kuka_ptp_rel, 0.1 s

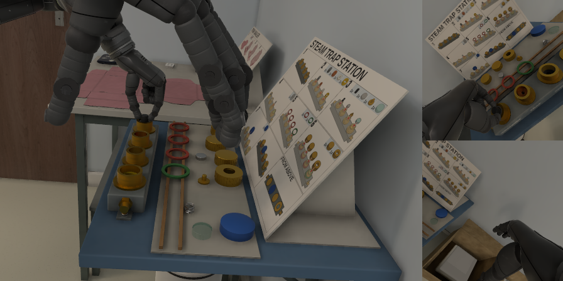R joints 106 60 -55 99 -101 104 -147, 472 -339 283, 0 0 -100, 100 0 0, 96, tips 15 -12 123, 21 106 124, 4 106 125, -13 107 122, -28 104 102. L joints 117 59 -107 124 69 -66 61, 463 204 73, -1 0 -100, -99 16 1, 5, tips 15 -33 124, 15 -61 126, 7 -44 70, -10 -41 62, -21 -40 56. Torso joints 247. Base. Camera 478 -603 386, 15 90 -41, 99 -12 11

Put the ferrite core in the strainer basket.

L: PTP_REL {A1 0.13, A2 -0.72, A3 0.26, A4 -0.49, A5 0.38, A6 -0.21, A7 0.12}
L: GRIP(6.5)
L: SET_thumb({thumb_x 0.0, thumb_y 1.2, thumb_z 0.5})
